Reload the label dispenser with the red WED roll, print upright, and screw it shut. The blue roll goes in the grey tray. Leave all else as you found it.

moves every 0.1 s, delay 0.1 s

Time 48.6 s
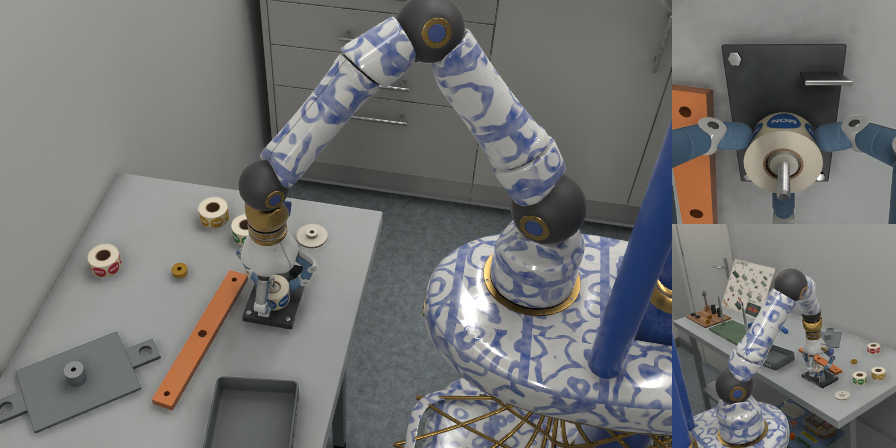C546 R470783482500600501573501432051t500466635i529516634m471516634e530672509

Rt500501502i493496496m507496496
Rt500504502i490494495m510494495
Rt500505500
R500492501i492496497
R500479501t500504498
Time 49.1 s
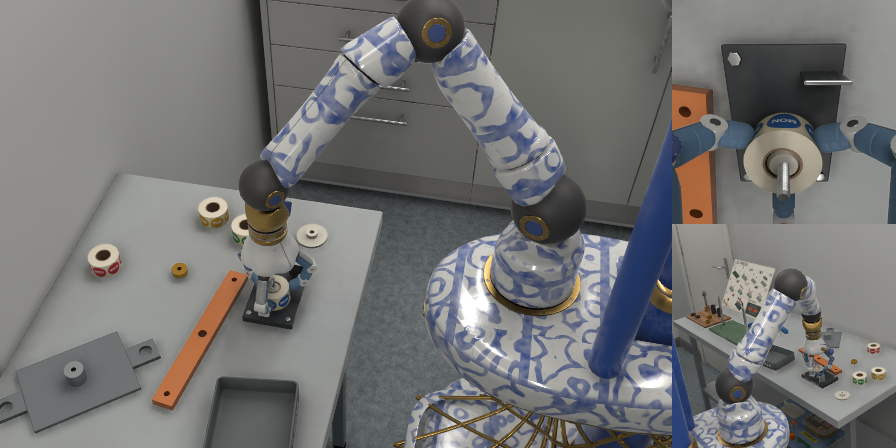C546 R470783481500600501573501432048t500467637i528516633m472516633e530672509

R500468501m508496497
R500463500
R499464493500498500500
R497469481500494500500
R493478468500489499500
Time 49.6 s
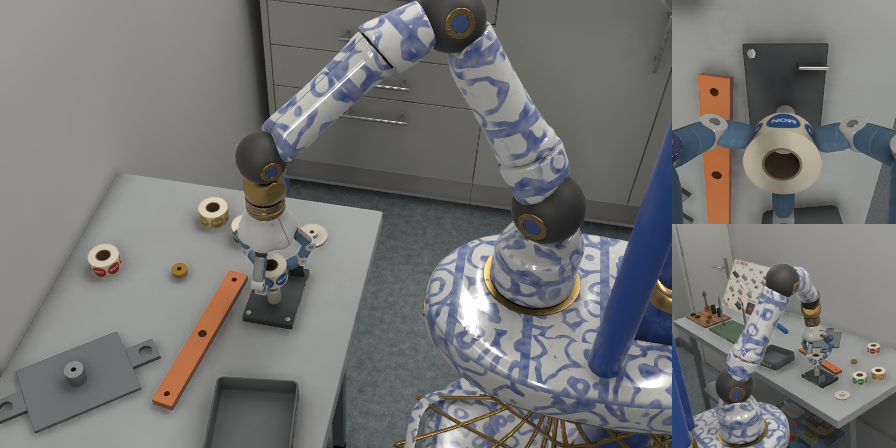C546 R470766480499600501574501433048t500467636i527515633m472515633e538666506

R491489458499485499500
R490498452499482500500
R489502449500482500500
R489503449500482500500
R489503449499482500500
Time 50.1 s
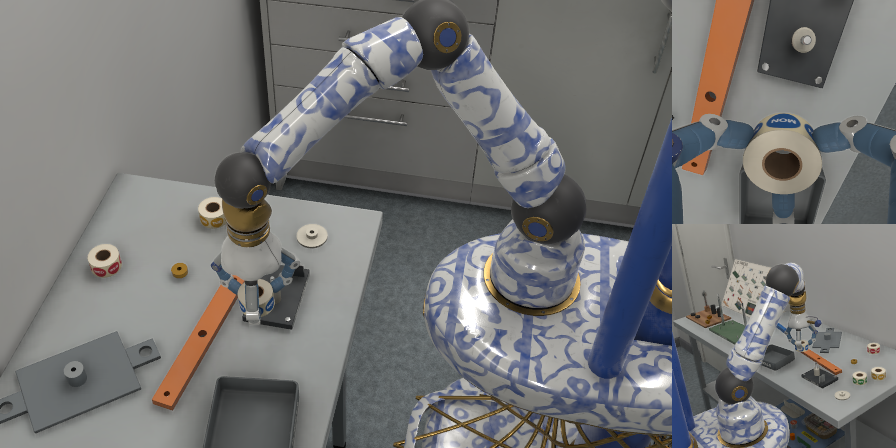C546 R464762456500600501591500458048t500467636i527515633m472515633e525673498

R490502452499482501500
R491502454499484501500
R493502462499487500500
R494502474500490500500
R497501485500494501500
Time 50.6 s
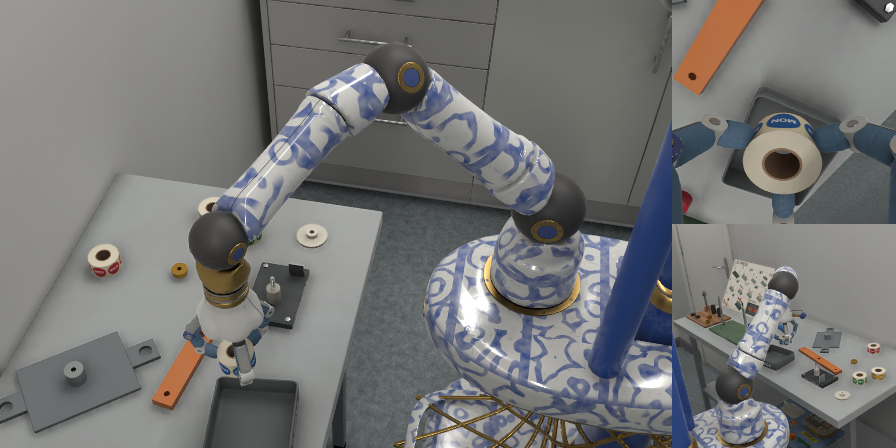C546 R459764434500600500599500484048t500467636i527515633m472515633e516681489

hold
R500499499
hold
Rt500505498i492497497
R502502498
R506505494
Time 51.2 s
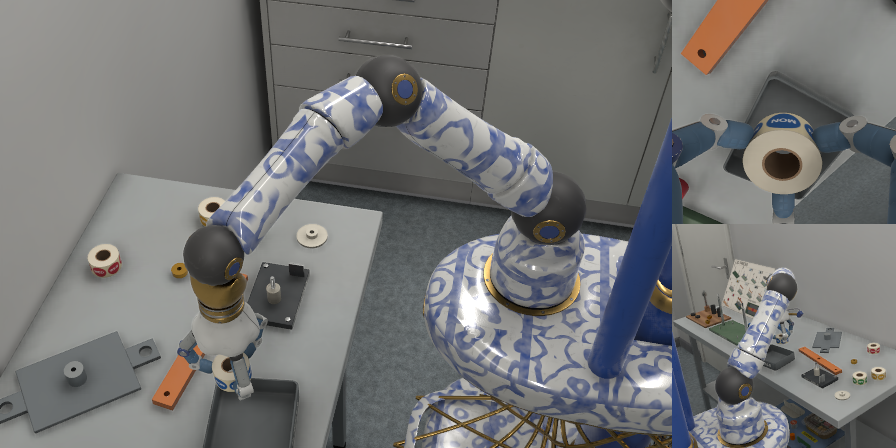C546 R459764430500600500599500489048t500467636i527515633m472515633e514682486

R511510488499499500500e498503498
R515515483e497504496
R517521482500499500500
R516527483500499500500
R512531488
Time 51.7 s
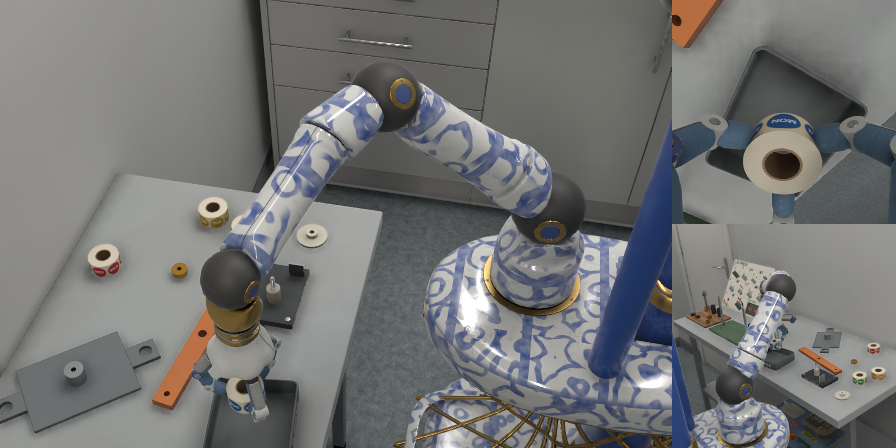C546 R464771423500600500600500490048t500467636i527516633m472515633e513683484

R505531495
R501527499
R500519500
R500511501
hold
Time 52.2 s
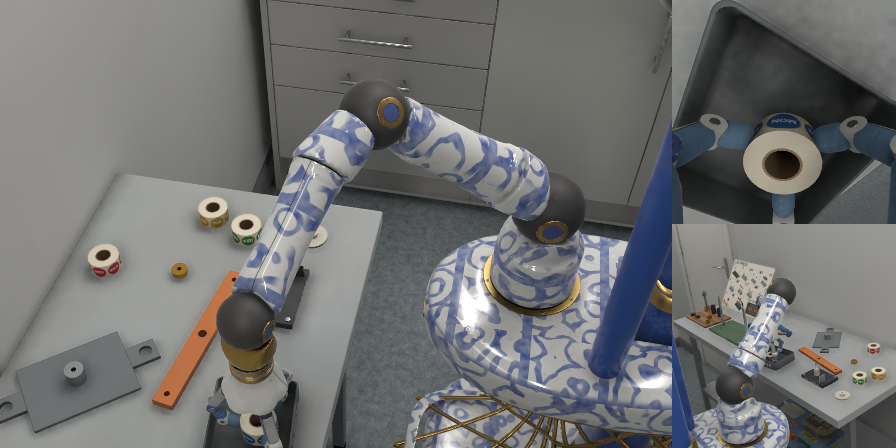C546 R467785420500600500600500491048t500467636i527516633m472515633e510688481

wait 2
R500500500t500505497i494498498m506497498
R500499500t500501500i498499500m502499500
Rt500499501i501500500m500500501
R500498500t500499502i501500500m499500502
R500498500t500498503i502501501m499501503
R500494500t500498503i502501502m498501503
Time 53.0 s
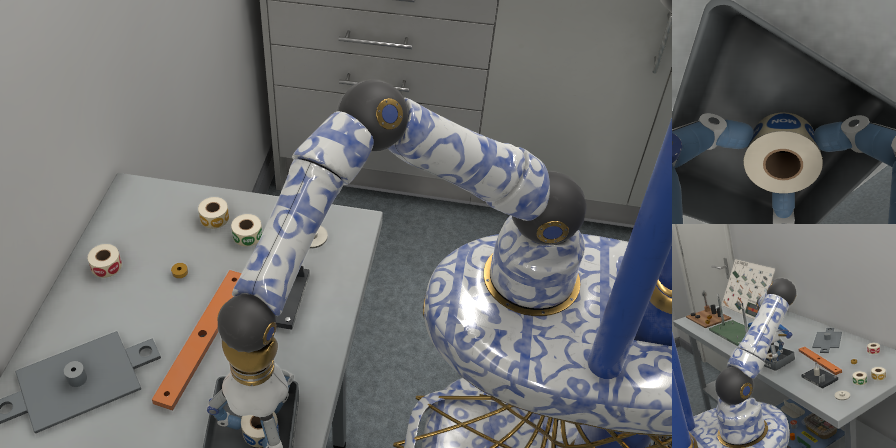C546 R467786420500600499600500491051t500466636i529516634m471516635e510688481

R500477500t500496505i504502505m497502505
R499460502t500498502i504503506
R493458515500505500500t500499500i503502504m498501502
R485466528500511499500
R478480539500515499500
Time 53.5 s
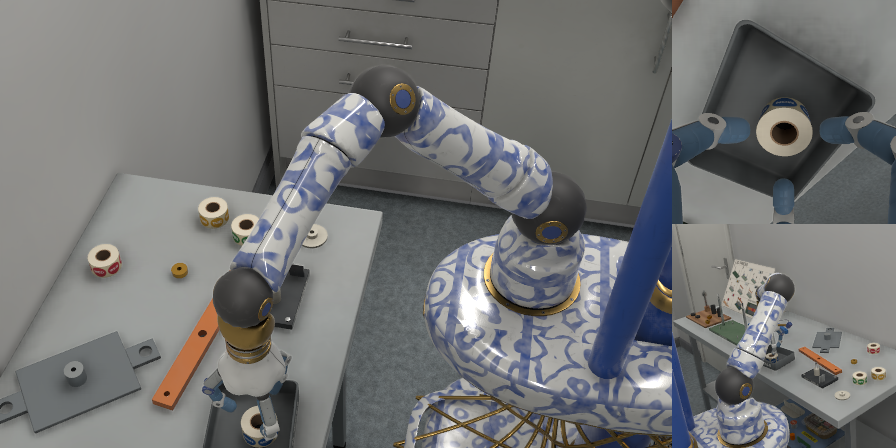C546 R465771424499600499599501485060t500463640i534520640m467519640e515682485

R475491545501517499500t500499500i499499500
R474498548501518500500
R473499549500519500500
R473500549500519500500
R474500548501519500500
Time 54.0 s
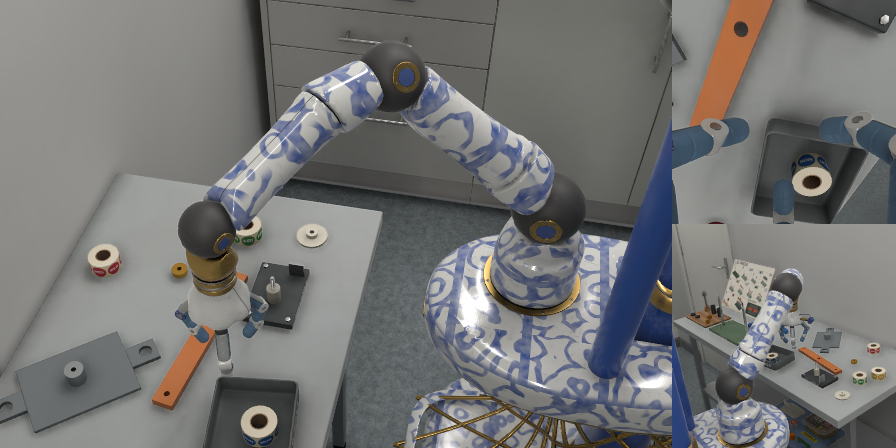C546 R454767446500600499591500458060t500462640i533519640m467519640e516681494

R474501548501518500500
R474500549501518500500
R474500549500519500500
R474500548500519500500
R473500549501519500500
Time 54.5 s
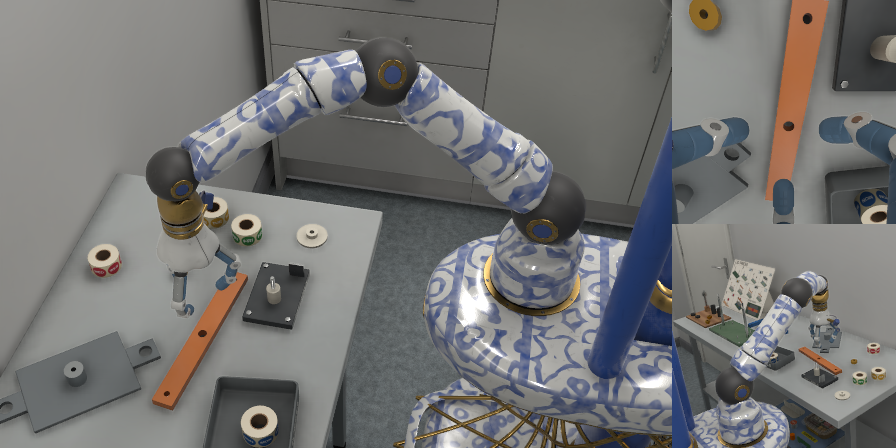C546 R440767472500600499571499429060t500462640i533519640m467519640e513686501

R473500548501518500500
R475500545500517500500
R478501542500516501500
R483501532501513501500
R489500521501508500500
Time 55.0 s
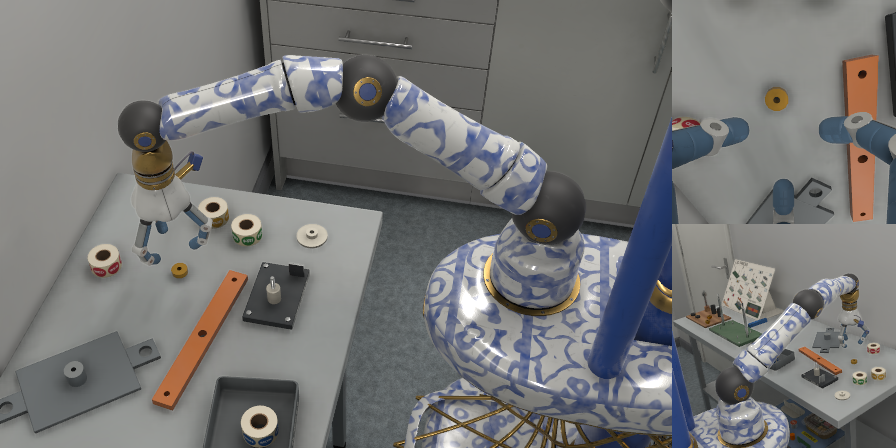C546 R427767497501600499544499410060t500462640i533519640m467519640e507697506

R494500510501504500500
R498500503
hold
hold
hold
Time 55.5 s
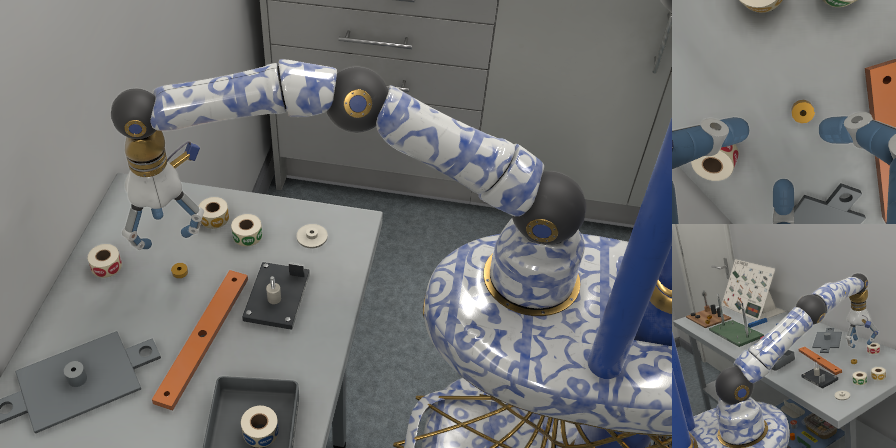C546 R424767503500600500537500407060t500462640i533519640m467519640e505701506

B505501500
B515504500
B525507500
B531508500
B533508500
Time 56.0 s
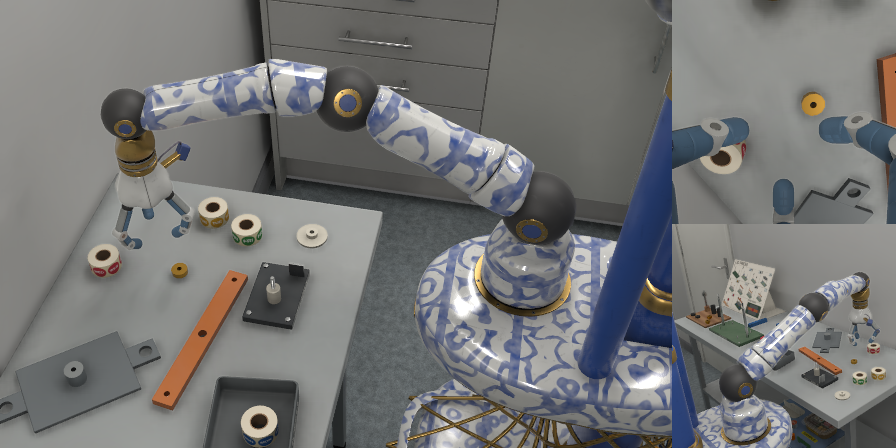C546 R418767503500600500537500407060t500462640i533519640m467519640e499701505

B532508500
B527507500
B519505500
hold
hold
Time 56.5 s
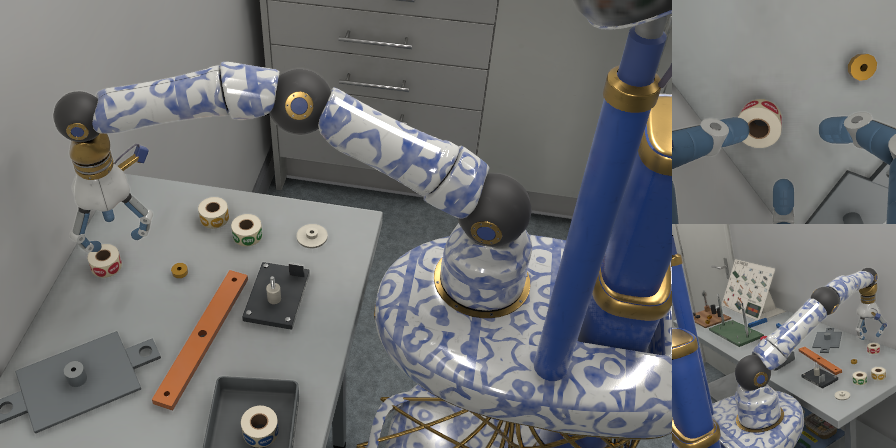C546 R402767502501600500537500407060t500462640i533519640m467519640e483701505

hold
hold
hold
hold
R494508501t500498502i502501502m498502502
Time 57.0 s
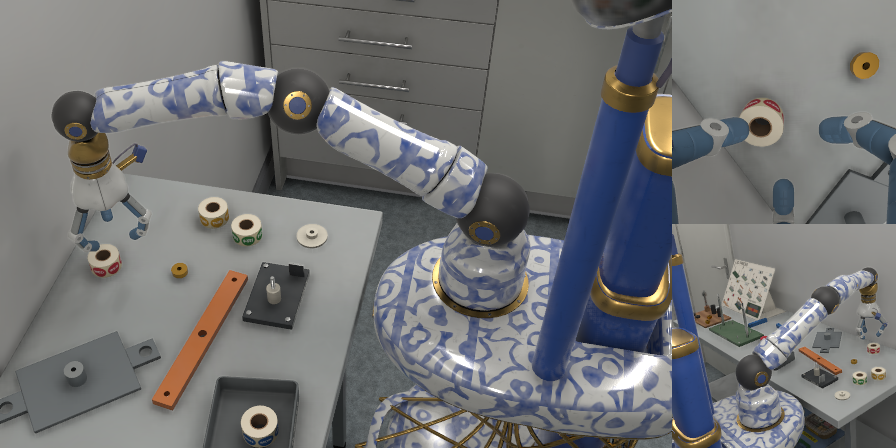C546 R402767502500600500537500407060t500462640i533519640m467519640e483701505

R487518503500500501500
R483529504500500502500
R483534504m500500501
R489532502
R495525501
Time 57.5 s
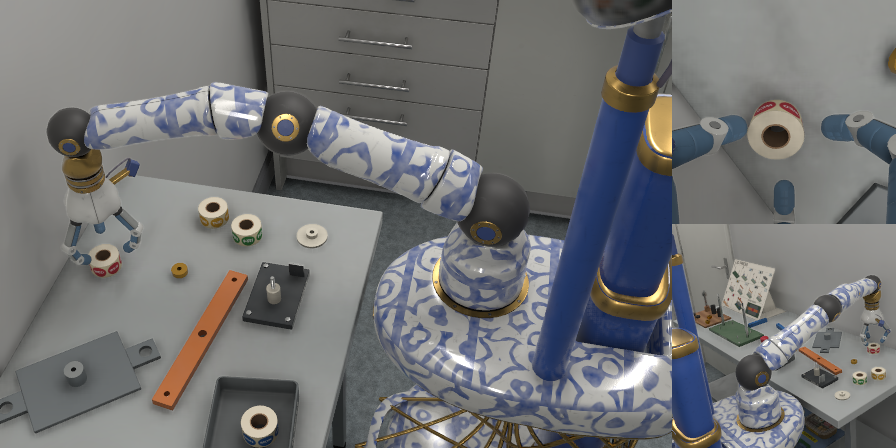C546 R396778504499600500537500407065t500460642i535520642m465520642e478712502

R499515500
R500510500
R500505500
hold
hold
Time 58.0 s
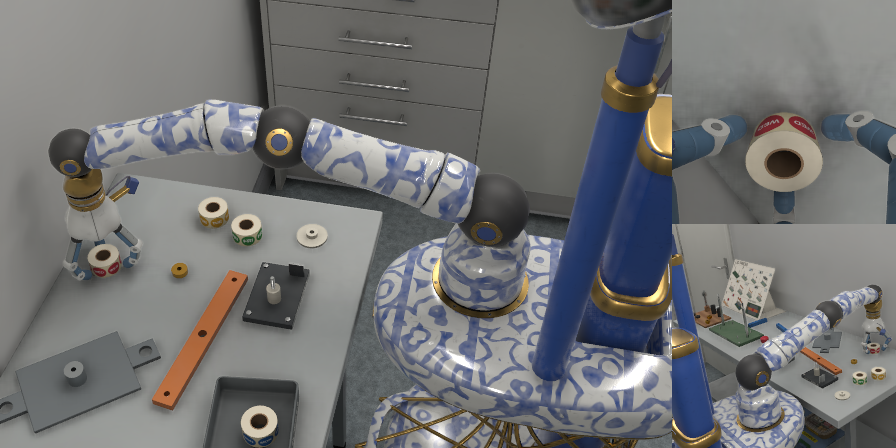C546 R395786504499600500537501407064t500460642i535520642m465520642e477716503

R500500500
Rt500502498i497498497m502499497
Rt500506493i495497494m504497494
hold
Ri496498494m504498494
Ri496498495m504498495
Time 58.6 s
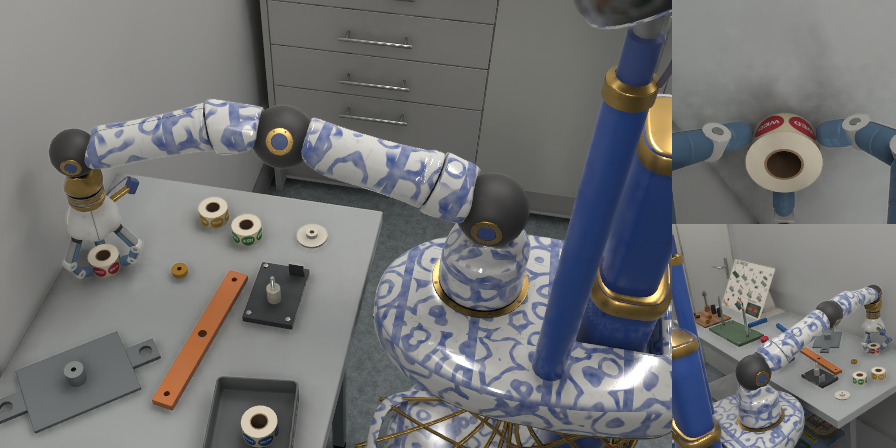C546 R395786504499600500537501407053t500466636i530517636m469517637e477716503

Ri496498497m504498496
Rt500501499i501501501m500500501
Rt500503497
Rt500504497
Rt500503500i499500500m501500500
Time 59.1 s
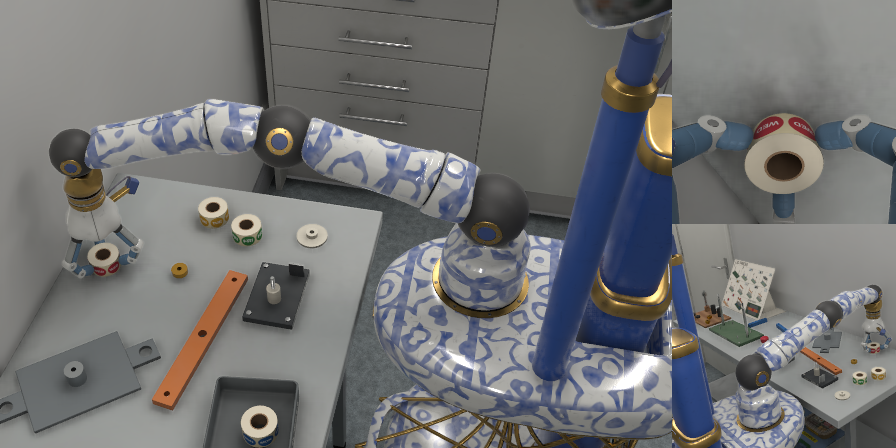C546 R395786504499600500537501407051t500468633i530517635m470517635e477716503

Rt500501501i496497498m504497498
Rt500502501i493495497m508495496
R500498500t500504499i491495496m510494496
R500489500t500505498i492496497m508496496
R501477500m507496497
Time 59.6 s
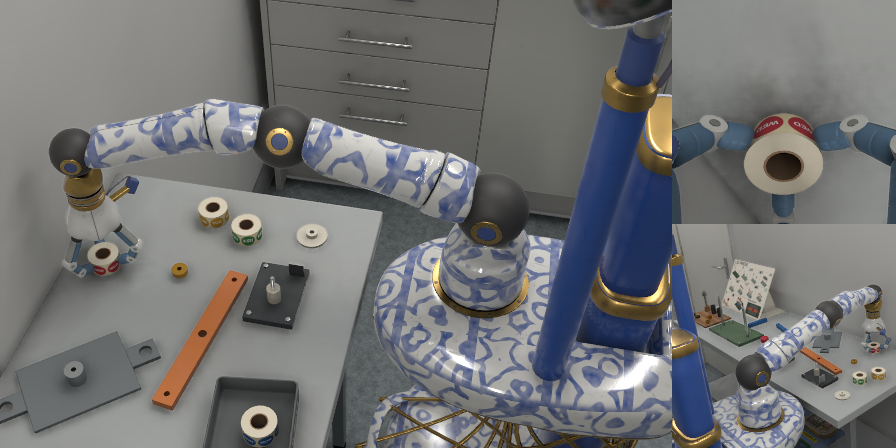C546 R395786504499600500537501407048t500468635i528515634m472515634e477716503

R503463499
R507454496500499500500i492497497
R520460488500495500500
R534472481500491500500
R545483477500490500500
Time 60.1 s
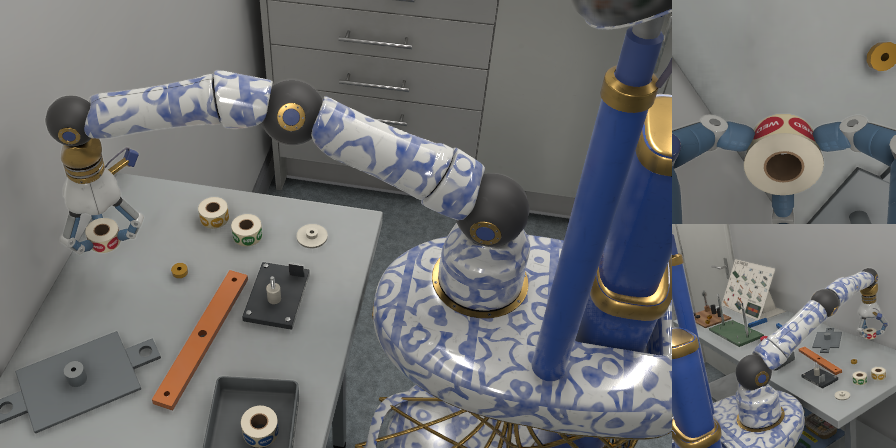C546 R403766499498600500543501410048t500468634i528516634m472515634e485697504

R549491475500489500500
R550496474500488499500e536460507
R550499473500488499500
R550501473499489499500
R550500473499489499500
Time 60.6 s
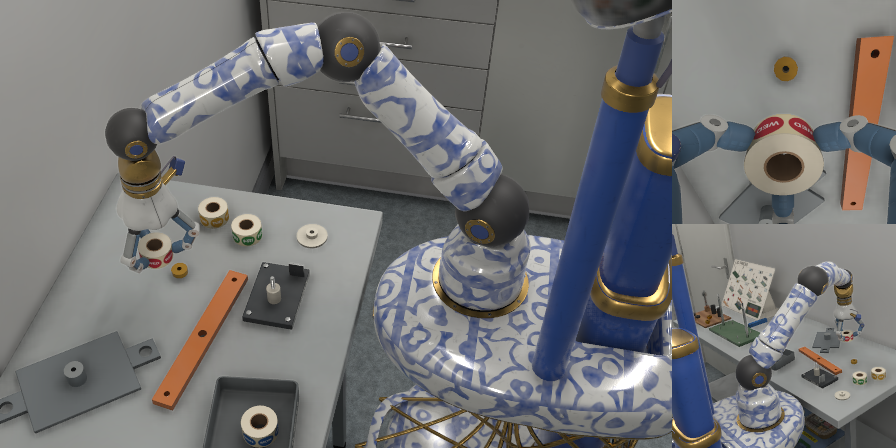C546 R426764486497600501559502419048t500468634i528516634m472515634e501679507

R547500474500489499500
R544500476500489499500
R534500482500492499500
R523500488499495499500
R512501493499497499500
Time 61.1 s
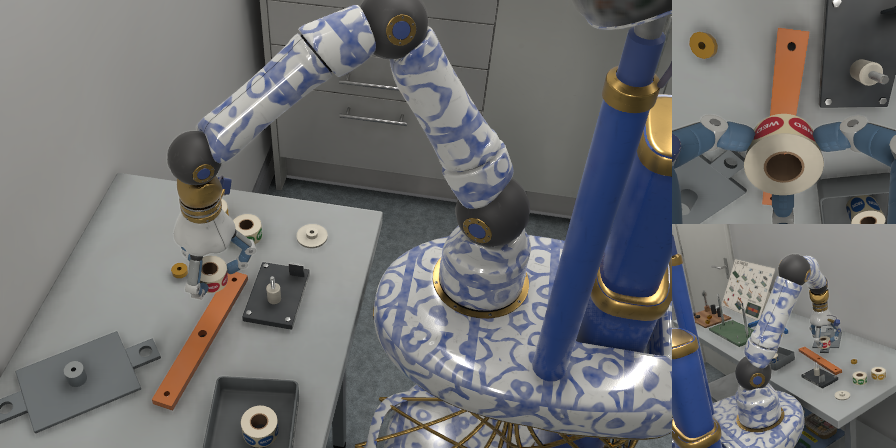C546 R448764474497600500572502430048t500468634i528516634m472515634e516666502

hold
Rt500505498i493497498
hold
B499500500
B492498500
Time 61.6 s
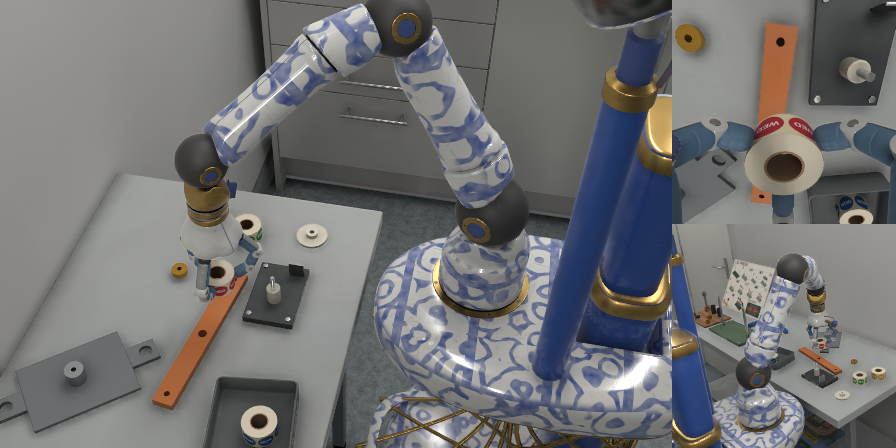C546 R450764473498600500573501432048t500468634i528516634m472515634e518665502

B478494500
B465490499
B459488499
B464490499
B477494500
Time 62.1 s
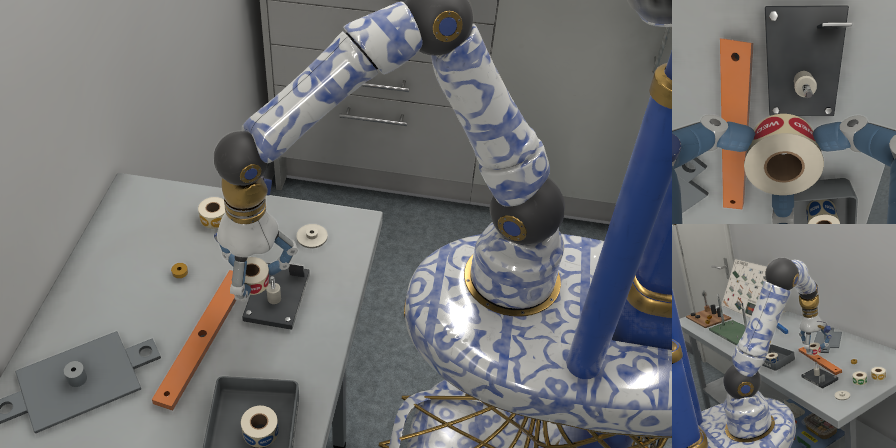C546 R465764475498600500573501432048t500468634i528516634m472515634e531665503

hold
hold
hold
hold
hold
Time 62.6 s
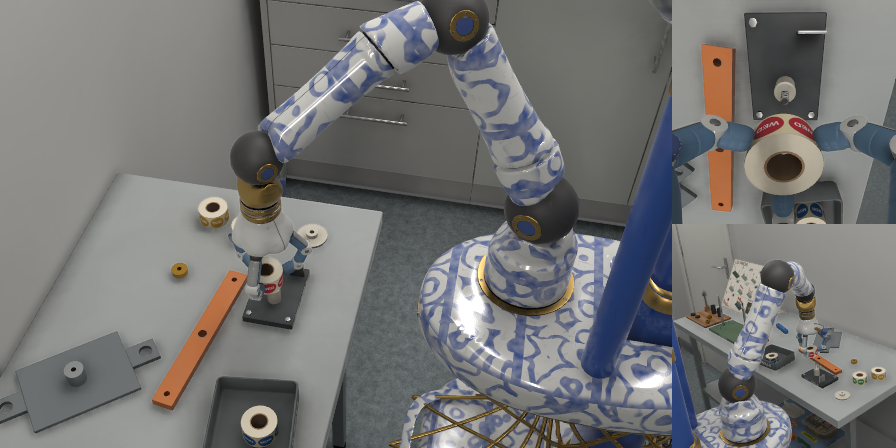C546 R469764475498600500573501432048t500468634i528516634m472515634e537665503

hold
R503508515
R505517527
R504524522
R501527508
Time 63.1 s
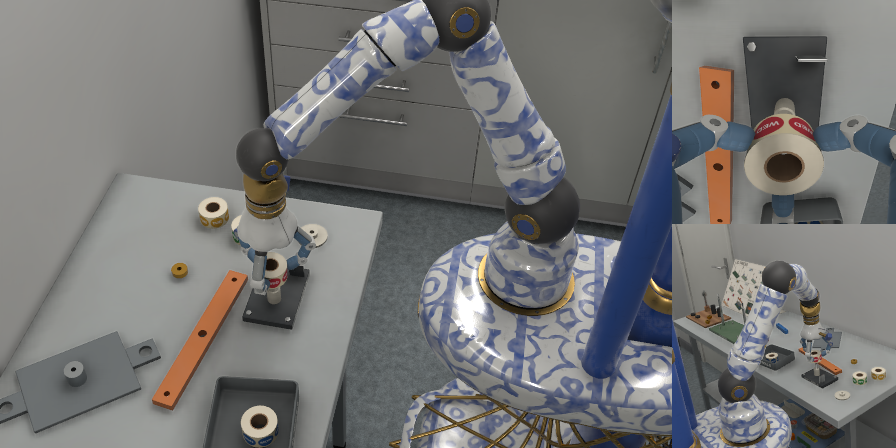C546 R470770482498600499573501432048t500468634i528516634m472515634e537666506

R500523501
R500517500
R501514500
R501516500
R501519500
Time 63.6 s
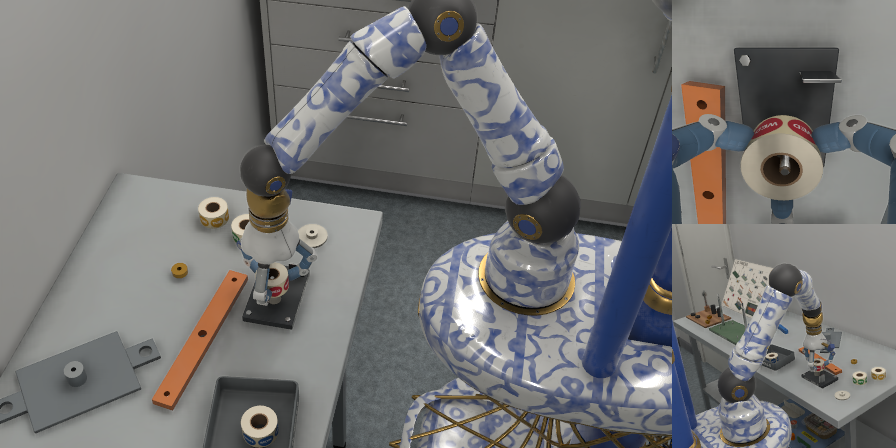C546 R470778482498600499573501432047t500467634i527515632m472514631e533668507

R501521499
R500511500t500504499i493495497m510496497
hold
hold
hold
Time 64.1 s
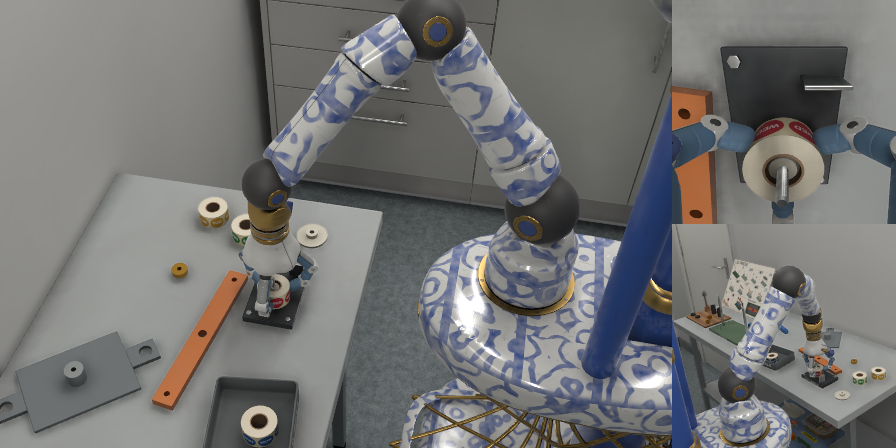C546 R471783482498600500573501432048t500468634i527516633m471516634e530670508

Rt500502500i497497499m505498498
R500499502t500501500i500500501m501500500
Rt500499500i501500500m499500501
R500498501t500498502i501501501m499501502
R500497501t500498503i502501502m499501503
R500495501t500497504i503501503m498501504
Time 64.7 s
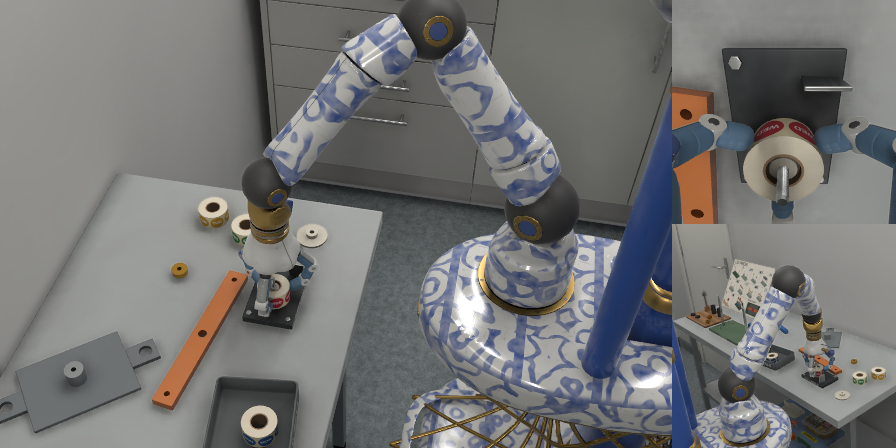C546 R470783482498600500573501432052t500467635i528517633m468517636e530670508

R500488500t500495506i506503508m496502507
R500480500500498500500i505502506m497502505
R500474499500494499500m500501501
R500473499500491499500
R500480499500491499500
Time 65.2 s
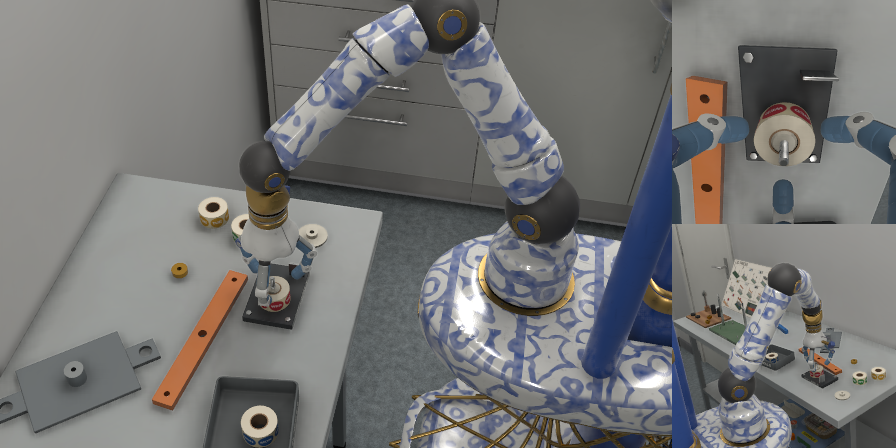C546 R470774482499600500577501436063t500462642i534520641m465520642e534668507

R500488500500493499500
R499495500
hold
hold
hold
R503500509500498500500t500503495i495497493m505498493
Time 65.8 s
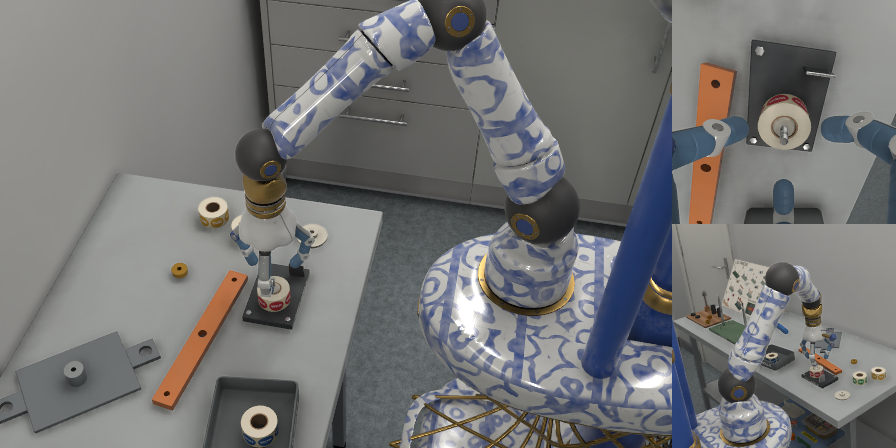C546 R470769482500600500582500442062t500461642i534520641m466519641e537666507

R507500519500495500500t500511491i490494492m510495491
R512500531500492500500t500511492i490494493m510494493
R516500539501490500500i497498497m503498497
R518500543501489500500i498498499m502498499
R518500545501488499500t500502500i498498500m503499500
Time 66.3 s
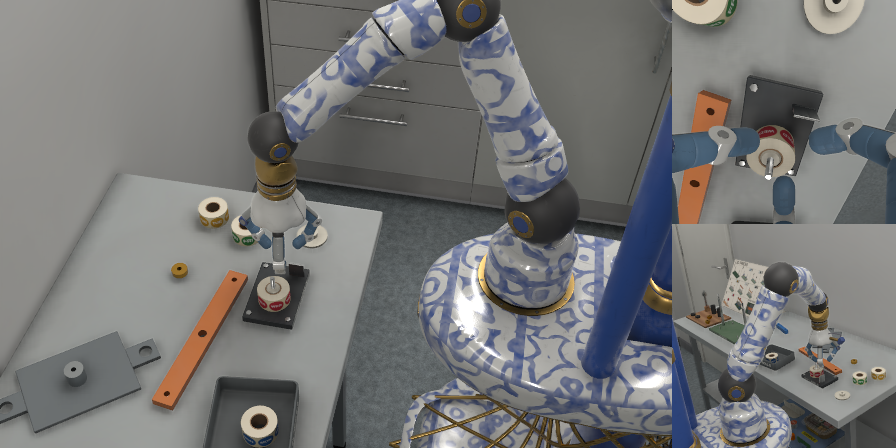C546 R476769496499600500588500453040t500473633i525515633m475514633e545664512

R518503546500488499500t500498502i498499499m503499499
R518507545500489499500t500495503i494497498m506497498
R514516537501491500500t500501499i499500500m501499500
R510523526501493500500
R505523514
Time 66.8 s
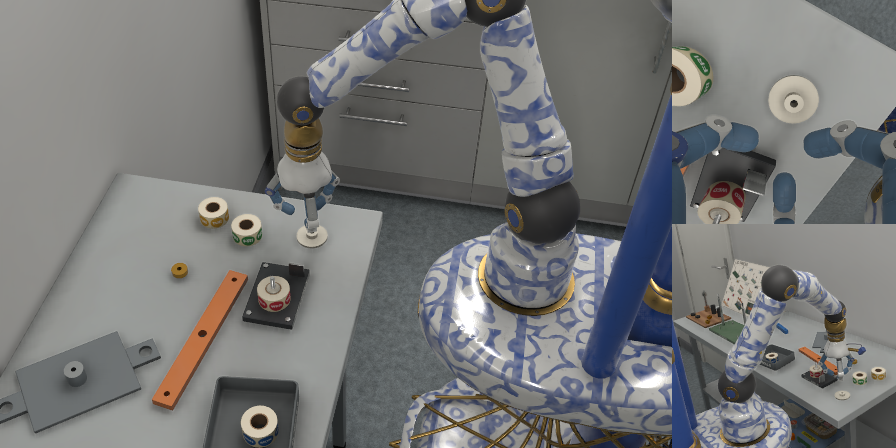C546 R485773516500600500595500470035t500470635i521512632m480512632e552664519

R502518504
R500510500t500501500
hold
hold
hold
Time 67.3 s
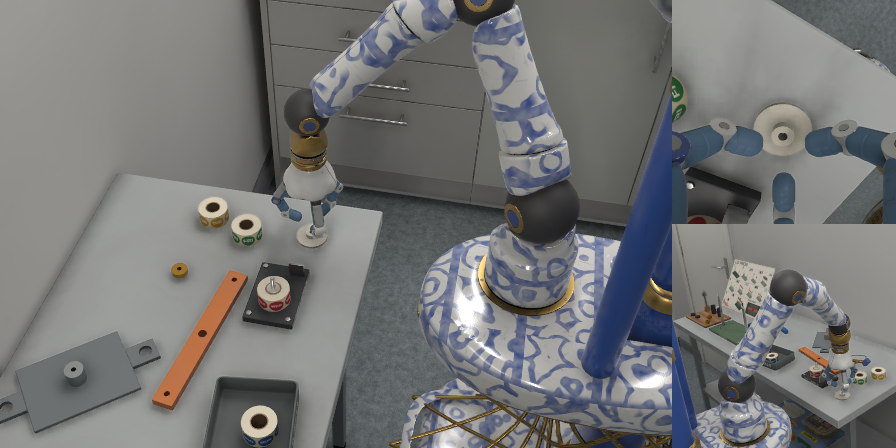C546 R486781520500600500596500473035t500474633i522513633m478512633e549667523

R500508499
R500516499
R499518499
R500515499
R500511499
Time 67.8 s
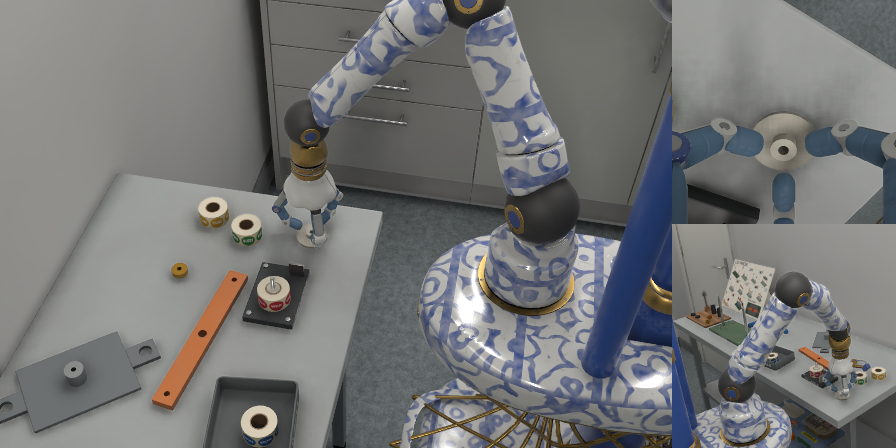C546 R486787520500600500596500473035t500475633i522513633m478512633e546669524

R500508500
R500504500
hold
hold
Rt500505500i496498500m504498500
hold
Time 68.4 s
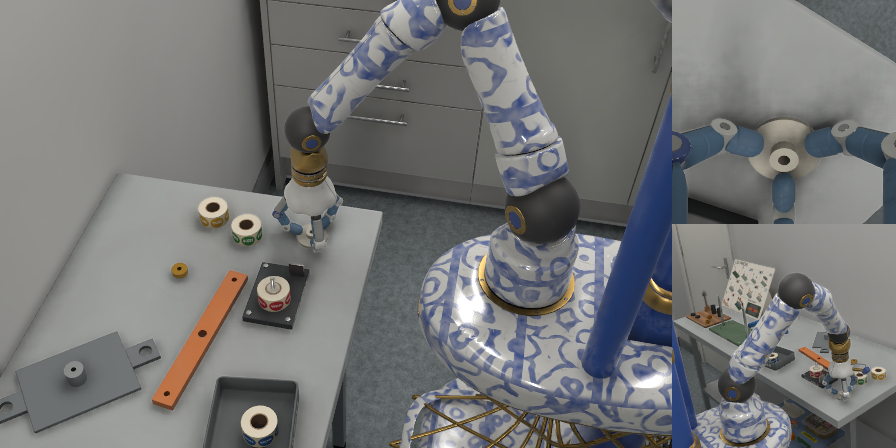C546 R486789520500600500596500473033t500476632i521513632m479512632e544670525

hold
Rt500503501i497498501m503498501
Ri497498501m503498501
Rt500503501i497498501m503498501
Rt500503500i496498500m504498500
Rt500504500i496498500m504498500
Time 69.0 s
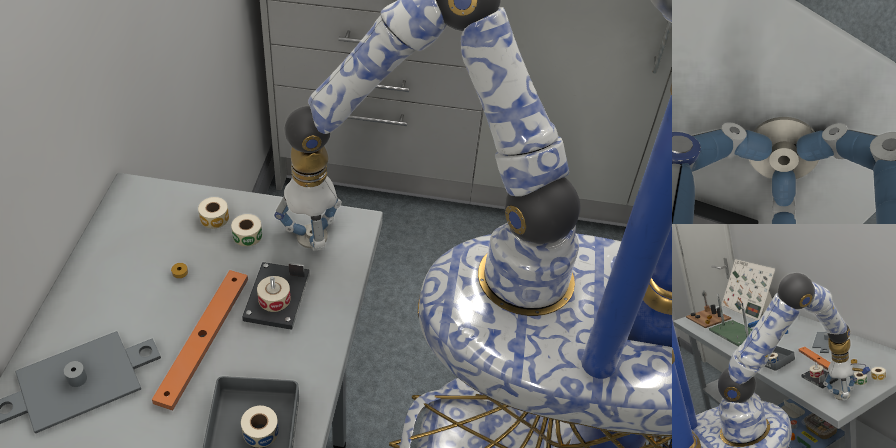C546 R486789520500600500596500473020t500482633i516509632m485509632e544670525

Rt500499500i498499500m499500500
Rt500500499i498499499m502499499
Rt500502498i496497497m505497497
Rt500503498
R500496500t500504498i496497497
R500486500t500503499
R500473500i495498498
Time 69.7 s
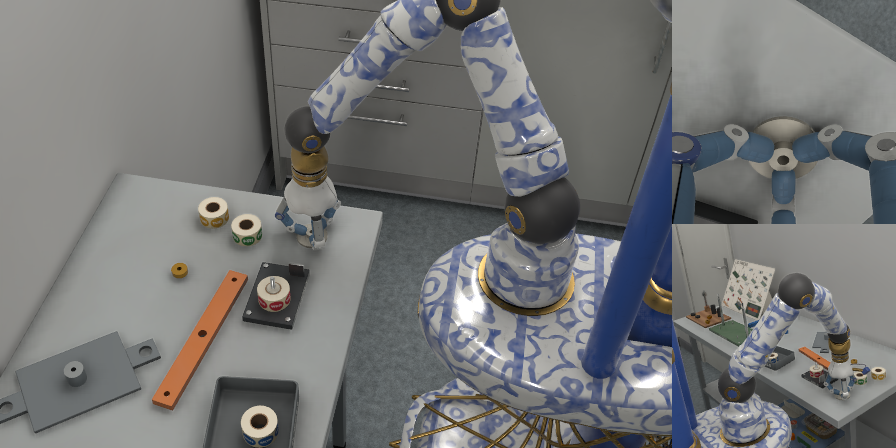C546 R486789520500600500596500473016t500483632i514508632m486508632e545670525

R500462499
R497460490500496500500
R491466476500491500500
R486476464499487500500
R483486457499485500500
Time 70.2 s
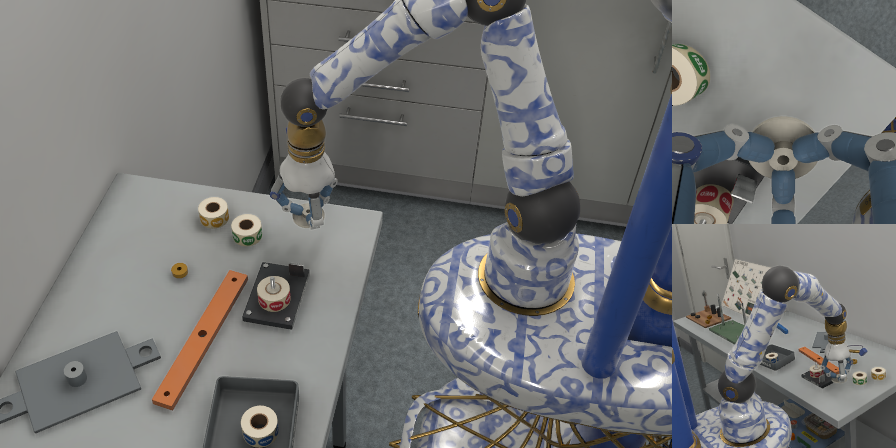C546 R484771515499600501598501479016t500483632i514508632m486507632e552664518

R482493453500484499500
R482497452500483500500
R483499454499484500500
R484501459499486500500
R487505468500489500500
